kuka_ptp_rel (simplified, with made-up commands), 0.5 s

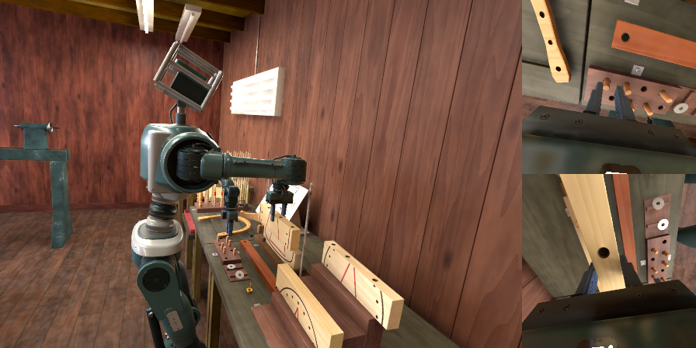R joints 89 9 -101 84 -90 79 -16, 454 19 228, 0 0 -100, -100 -1 0, 38. L joints 75 56 -121 122 -124 60 -102, 298 233 82, 0 0 -100, 1 -100 0, 22. Torso joints 471. Base. Camera -55 -1059 653, 35 92 -19, 94 -34 8

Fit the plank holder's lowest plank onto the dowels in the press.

R: PTP_REL {A1 -0.70, A2 -6.17, A3 0.54, A4 -7.57, A5 0.63, A6 0.57, A7 -1.40}
R: GRIP(0.1)
L: PTP_REL {A1 -0.15, A2 0.72, A3 -0.66, A4 0.43, A5 -0.88, A6 -0.44, A7 0.15}
